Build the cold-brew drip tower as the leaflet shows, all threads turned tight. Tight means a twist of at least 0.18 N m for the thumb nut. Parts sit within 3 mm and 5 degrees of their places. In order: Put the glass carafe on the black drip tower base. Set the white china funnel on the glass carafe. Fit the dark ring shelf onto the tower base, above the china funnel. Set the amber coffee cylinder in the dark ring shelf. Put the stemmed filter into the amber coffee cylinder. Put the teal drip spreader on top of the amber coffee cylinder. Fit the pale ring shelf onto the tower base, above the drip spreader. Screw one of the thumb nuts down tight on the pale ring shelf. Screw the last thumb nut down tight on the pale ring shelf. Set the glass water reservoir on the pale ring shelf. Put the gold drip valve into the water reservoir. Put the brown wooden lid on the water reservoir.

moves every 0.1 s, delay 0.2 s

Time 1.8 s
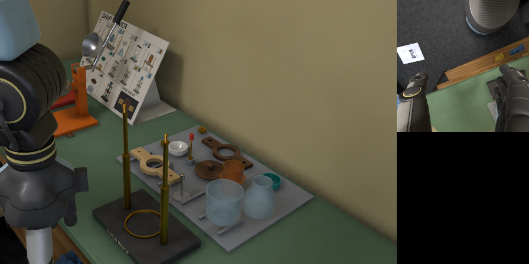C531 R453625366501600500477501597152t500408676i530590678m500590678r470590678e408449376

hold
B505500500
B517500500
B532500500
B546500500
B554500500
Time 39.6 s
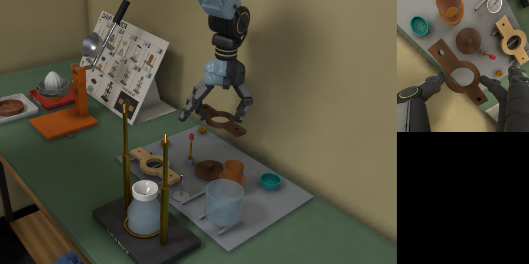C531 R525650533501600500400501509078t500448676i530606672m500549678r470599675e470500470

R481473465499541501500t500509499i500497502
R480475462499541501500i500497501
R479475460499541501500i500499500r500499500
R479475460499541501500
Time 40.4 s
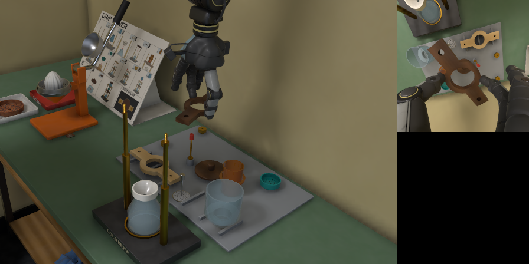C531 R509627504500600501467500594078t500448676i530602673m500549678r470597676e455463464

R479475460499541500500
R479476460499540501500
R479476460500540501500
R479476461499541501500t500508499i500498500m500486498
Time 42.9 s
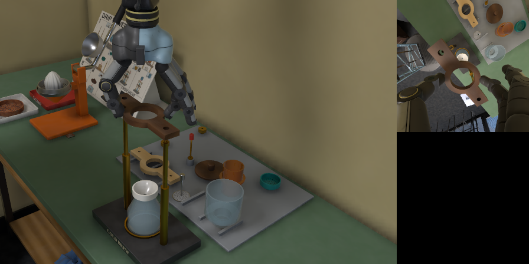C531 R480607452503600500600497503077t500448676i530595676m500549678r470595677e428433454

R500504500
R500501500500500499500
hold
hold
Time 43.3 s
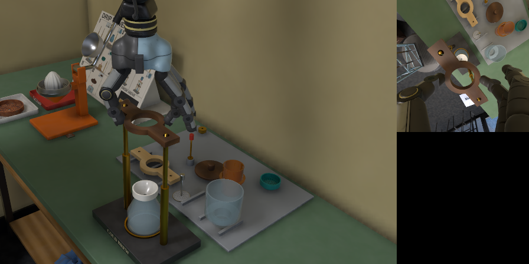C531 R480611452504600500600496503077t500448676i530595676m500549678r470595677e431435454

R500500500
R500502500
R499505500
R499506499
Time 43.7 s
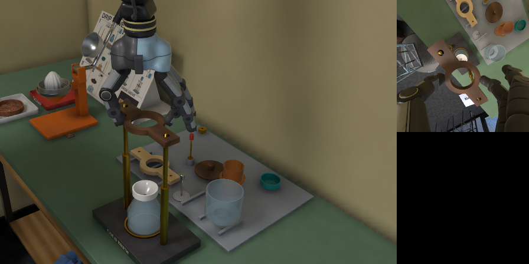C531 R480611452505600500600495503077t500448676i530595676m500549678r470595677e431435454

R500505499
R500503499
R500501500
hold
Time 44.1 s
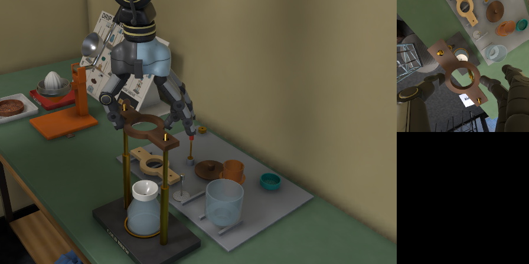C531 R480613452505600500600495503077t500448676i530595676m500549678r470595677e433437453

hold
R500507499
R500515499
R500525500
R501532500
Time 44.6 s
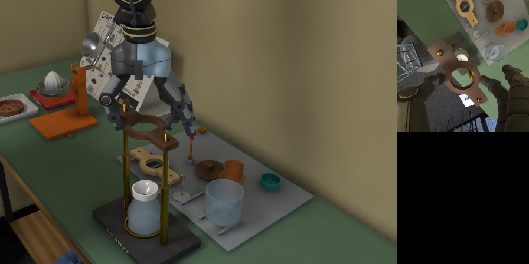C531 R480614452505600500600495503077t500448676i530595676m500549678r470595677e434437453

R500537500
R500537500
R500531500
R500524500
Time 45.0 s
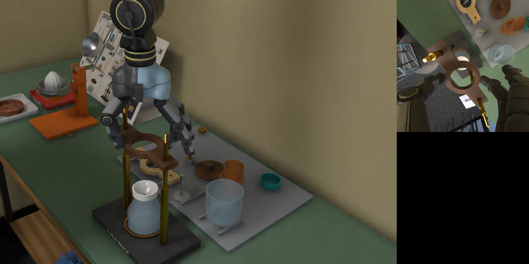C531 R480627452504600500600496503077t500448676i530595676m500549678r470595677e445447453

R500515500
R500509500
R500505500
R500503499
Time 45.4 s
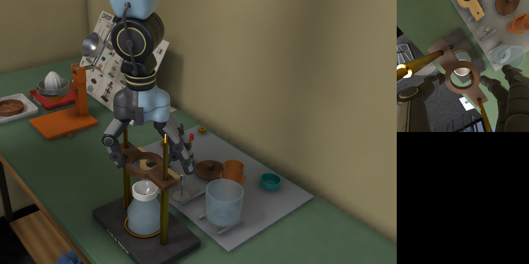C531 R480638452504600500600496503077t500448676i530595676m500549678r470595677e453456451

hold
R500500500
hold
hold
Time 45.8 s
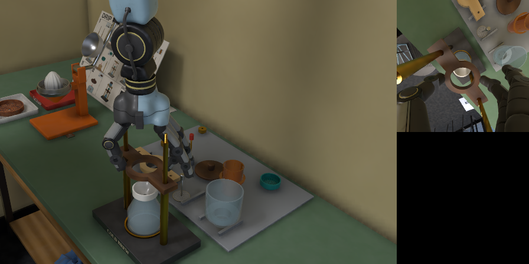C531 R480640452505600500600495503077t500448676i530595676m500549678r470595677e454457450

Rt500506500m500491499
Rt500501500m500500501
Rt500499500m500501500
hold
R500496500t500499500m500500499
R500487500
R505476503
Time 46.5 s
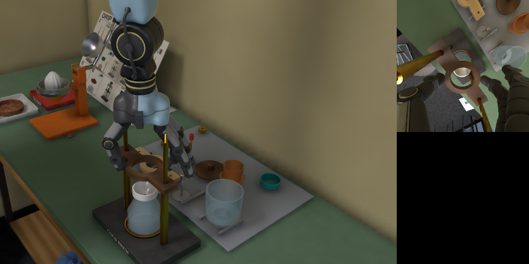C531 R480639452505600500600495503081t500447676i530595676m500551678r470595677e454457450

R513468510t500497500i500505497m500502500r500505497
R524474519500498501500t500492500i500516491m500505500r500517491
R535489528500497502500t500489500i500517491m500508500r500523486
R542504532499497502500t500490500i500521486m500508500r500521486
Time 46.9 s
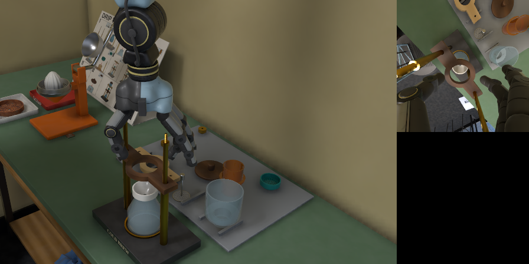C531 R482631453505600501600495503081t500446676i530596676m500550678r470595676e448450453

R544510534499497501500i500516489
R542512534500497500500t500497500i500512491r500509493e510527529
R542512533500497500500t500501500
R543512533500497500500i500502498r500504497
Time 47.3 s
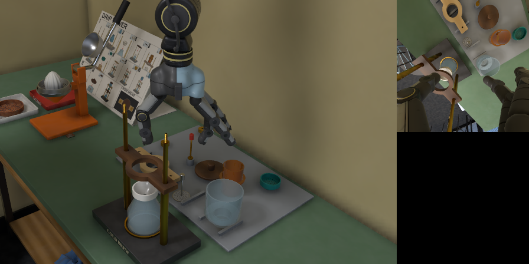C531 R499630466502600500600498507100t500435676i530618662m500558678r470619662e448455465

R543512534500497500500t500502500
R542513533500497500500t500503500
R541516532501496500500i500503497
R537522528
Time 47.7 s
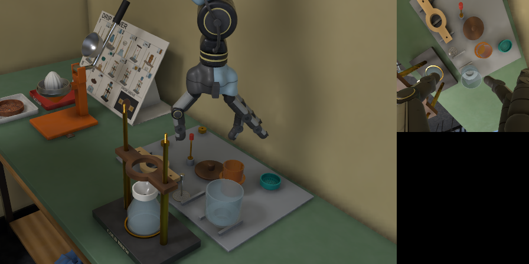C531 R517635480501600500599499511100t500435676i530623659m500559678r470624657e453468475

R529532521500498499500r500502498
R517534513500499499500
R507529506
R502520501
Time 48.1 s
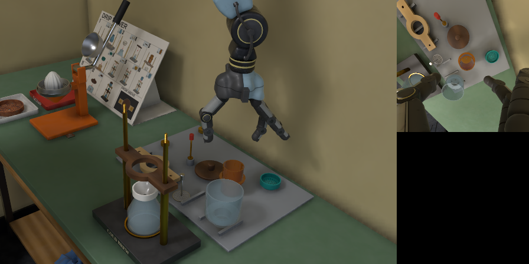C531 R532644491500600500599500515098t500437676i530622659m500559678r470623658e459485481

R500513499
R500507500
R500503500500500500500
R500502499
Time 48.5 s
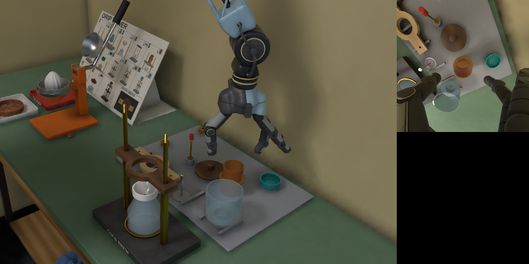C531 R534653493500600500599500516098t500438676i530622659m500559678r470623659e462494482

hold
hold
hold
R499503500t500501500i500503498m500497501r500502498
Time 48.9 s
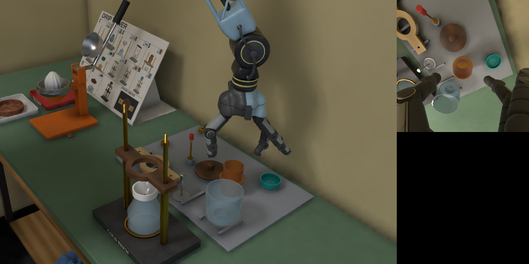C531 R534655493500600500599500516098t500438676i530622659m500559678r470623659e463495482

R499507500t500505500m500494501
R500510500t500508500m500491500
R500510500t500511500m500489500
R500509500t500509500m500490500
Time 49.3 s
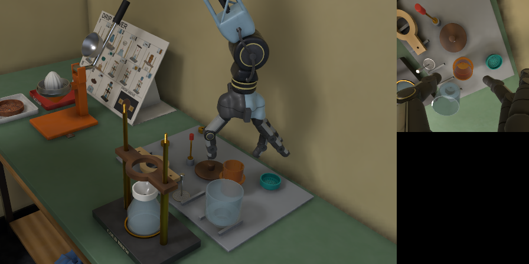C531 R534656493500600500599500516093t500439676i530624658m500556678r470622659e463496482

R499510500t500507500m500495500
R500511500t500503500m500496500
R500512500t500504500
R500511500t500500499m500499500
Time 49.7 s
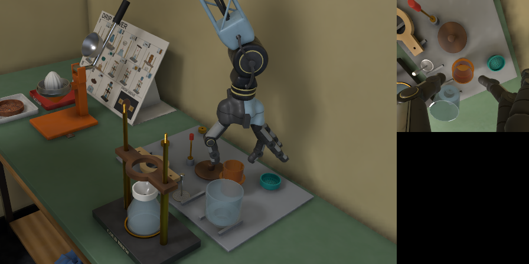C531 R534661493500600500599500516074t500449676i530625657m500546678r470622659e464499482

R499511500t500504499i500498502m500494499r500501499
R499511500t500501500i500501500m500499500r500503497
R500511500t500501500m500498500r500503497
Rt500502500m500502500r500504496
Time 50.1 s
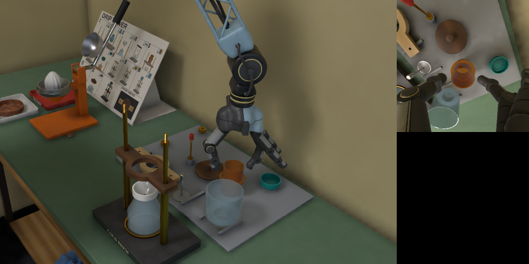C531 R534666493500600500599500516068t500451675i530624657m500543678r470622660e465503482

R500502500t500502500r500504496
hold
Rm500501500r500505496
Rt500502500i500501499m500498500r500503497
Rt500505500m500495500
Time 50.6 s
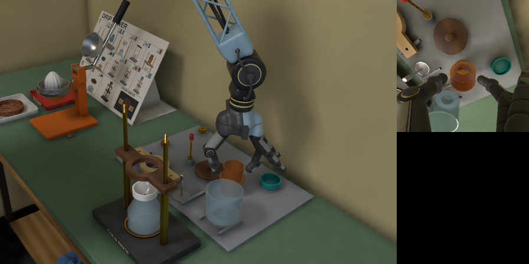C531 R534668493500600500599500516067t500453676i530624658m500544678r470621660e466506482

Rt500508500
Rt500505500i500501499m500495500
Rt500505500m500495500
Rt500505500m500495500
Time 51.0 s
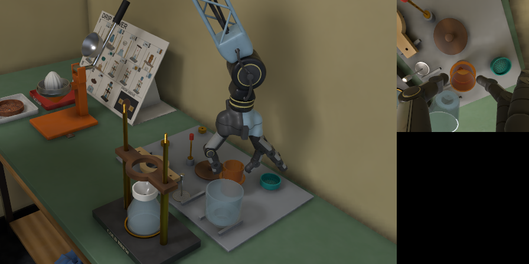C531 R534668493500600500599500516061t500457676i530623658m500540678r470624657e466505482

Rt500502500m500498500
Rt500504499i500499500m500494499r500497503
Rt500507498i500496504m500488497r500493506
Rt500508498i500492506m500487497r500493506
R500498500t500509498i500492506m500486497r500492506
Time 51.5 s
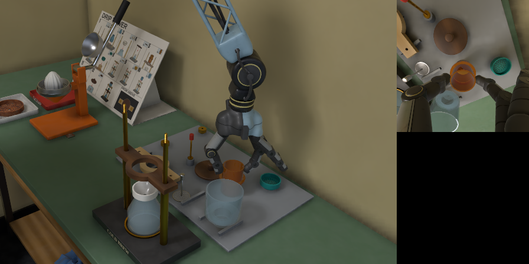C531 R534668493500600500599500516053t500461676i530622659m500537678r470624657e466505482

R500490500i500492506r500492506
R500480500i500492505r500492506
R499465499i500492505r500492505e491472501
R497453498r500492505e487462500
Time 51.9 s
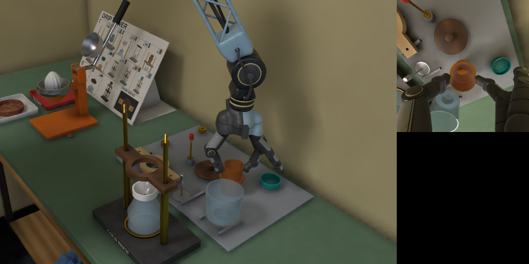C531 R534667493500600500599500516051t500462675i530613667m500536678r470615665e466504482

R493446494i500493504r500492505e484454497
R487446489i500494503r500492505e482451493
R479451483i500494503r500492504e481450490
R472456478e480451487
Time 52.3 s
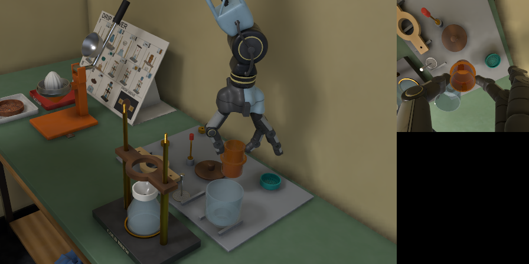C531 R532649492501600500599499516050t500462675i530605672m500536678r470606671e461489482

R465464473500499501500i500496502e480454484
R461471469i500496502r500496501
R459475467
R459477467
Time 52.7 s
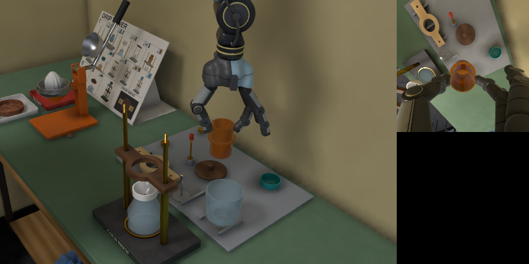C531 R521631484501600500599499516050t500462675i530599675m500536678r470598675e452468476

R458478467
R458478467
R459477467499499501500
R459479467
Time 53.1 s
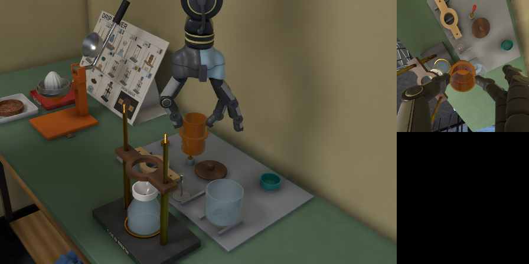C531 R504621470501600501599499517050t500462675i530596676m500535678r470594676e444452467

R459484468
R463491471
R476504481
R489515491
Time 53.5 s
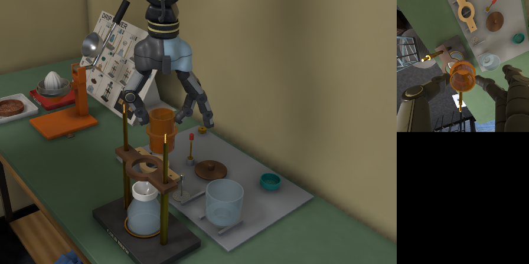C531 R486613457501600500598499518050t500462675i530596676m500535678r470594676e435439457

R497517498
R500511500
R500505500
R500503500
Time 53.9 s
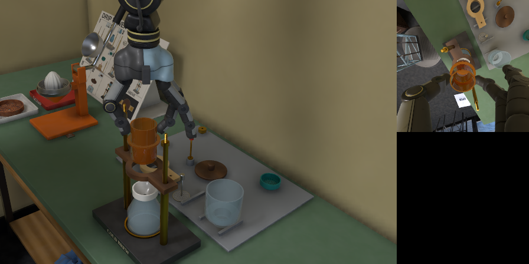C531 R480617452500600500598500518050t500462675i530596676m500535678r470594676e437440454

hold
hold
hold
hold
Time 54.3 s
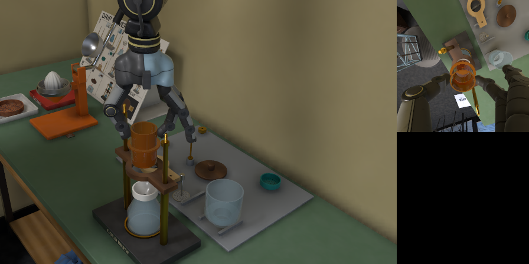C531 R480619452500600500598500518050t500462675i530596676m500535678r470594676e438441454

hold
R500501499
R500503499
R501505499501500500500
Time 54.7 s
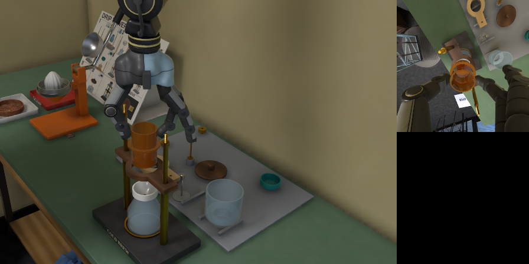C531 R480619452500600500598500518050t500462675i530596676m500535678r470594676e438441454

R501505500
R500505499
R499505500
R500504500
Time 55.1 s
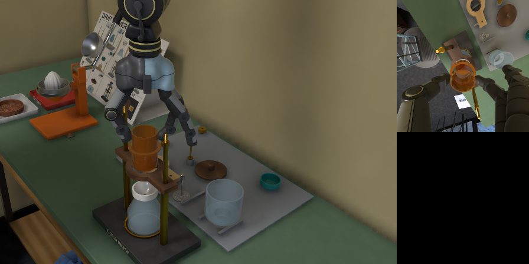C531 R480621452500600500598500517050t500462675i530596676m500535678r470594676e440442452

hold
R500500500
hold
hold
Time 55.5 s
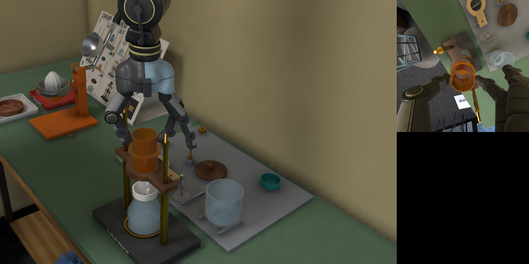C531 R480622452500600500598500518050t500462675i530596676m500535678r470594676e442444452

R500506500
R500513500
R500519499
R500519499500500499500
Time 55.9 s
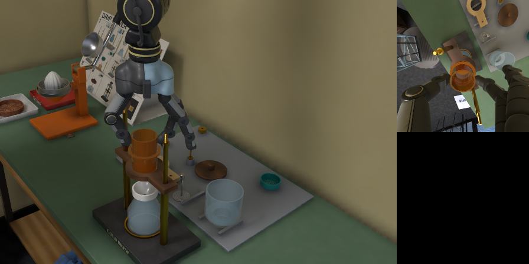C531 R480624452500600500598500518050t500462675i530596676m500535678r470594676e442444452

R500515500
R500509500
R500505500
R500503500
